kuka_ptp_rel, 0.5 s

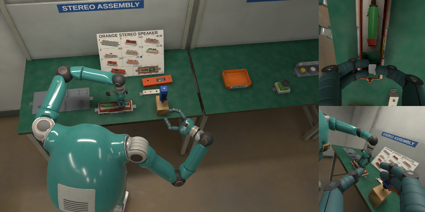R joints 14 41 75 122 137 -93 31, 291 -374 245, 48 87 -7, 80 -41 43, 35, tips 0 -26 145, 12 25 146, -12 25 146. L joints 123 31 -78 96 -84 88 108, 438 -71 56, 0 0 -100, 96 28 0, 11, tips 0 15 129, 12 -13 130, -12 -13 130. Torso joints 346. Base. Camera -468 -360 1591, 51 3 -86, 14 -99 5

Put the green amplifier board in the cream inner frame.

R: GRIP(35.0)
L: PTP_REL {A1 -0.90, A2 0.59, A3 0.46, A4 0.21, A5 0.12, A6 -0.86, A7 -1.05}
L: GRIP(0.0)
